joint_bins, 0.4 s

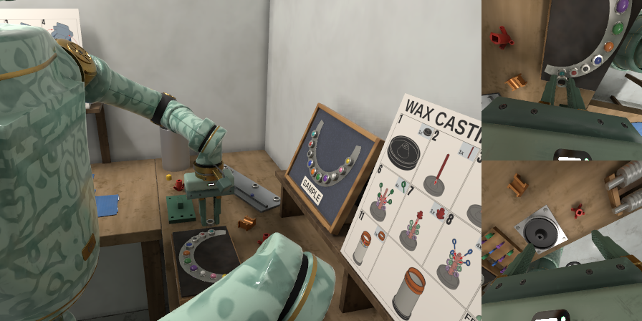R joints 61 59 -58 103 112 -116 81, 456 -342 962, 0 0 -100, -8 -100 0, 110. L joints 49 51 -66 124 97 -115 27, 358 215 893, 0 0 -100, -97 -24 0, 21. Torso joints 367. Base. Camera 417 -593 1394, 2 92 -39, 100 -1 1

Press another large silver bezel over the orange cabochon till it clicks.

128 128 128 128 128 128 128 255 137 90 97 142 125 107 192 0 128 128 128 128
